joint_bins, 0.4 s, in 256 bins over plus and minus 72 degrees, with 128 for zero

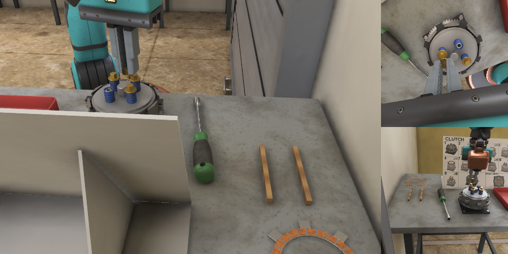R joints -21 -4 106 0 78 -138, 573 198 140, 0 0 -100, -35 -94 0, 9. Camera 1064 284 391, -79 2 -61, 3 100 0

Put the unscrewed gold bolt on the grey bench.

117 132 123 128 128 210 0
